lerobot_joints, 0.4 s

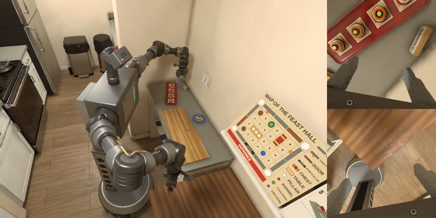R joints -56 134 48 119 -65 12 157, 457 -348 261, 0 0 -100, 0 -100 0, 110. L joints 100 80 -113 70 -79 6 -139, 381 709 175, 0 0 -100, 64 77 0, 80. Torso joints 927. Base. Camera 461 -805 1217, -11 72 -69, 98 19 4
{"right_j1.pos": -56.3, "right_j2.pos": 134.1, "right_j3.pos": 47.6, "right_j4.pos": 119.1, "right_j5.pos": -64.5, "right_j6.pos": 12.0, "right_j7.pos": 157.3, "right_grip.pos": 100, "left_j1.pos": 100.3, "left_j2.pos": 80.0, "left_j3.pos": -112.9, "left_j4.pos": 70.3, "left_j5.pos": -78.7, "left_j6.pos": 5.7, "left_j7.pos": -139.2, "left_grip.pos": 72, "t1.pos": 927.2, "forward.pos": 0.0, "left.pos": 0.0, "turn_left.pos": 0.0}

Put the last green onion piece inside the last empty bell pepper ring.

{"done": true}
